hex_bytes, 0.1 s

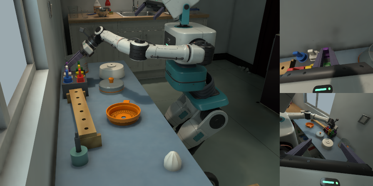R 36 208 1619, -51 42 -75, -85 -11 52, 128. L -396 424 1246, -74 64 -21, -27 0 96, 21. Base. Camera 546, 0 43 90, 100 0 0

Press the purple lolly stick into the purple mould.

80080080080080080000080880C7F6800800800BBF800800800
